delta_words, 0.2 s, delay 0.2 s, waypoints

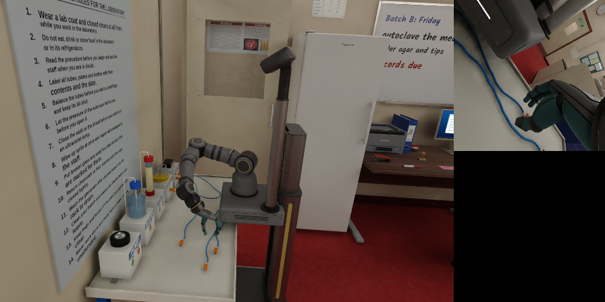R -34 759 1054, 4 98 -21, 100 -5 -7, 30, tips 13 18 105, 20 61 105, 6 61 105. Base. Camera 813, 2 34 94, 100 -5 0

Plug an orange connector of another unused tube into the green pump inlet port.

R right 2 near 4 tipaway 0 close 1t500500500i500500500m500500500 B472544499
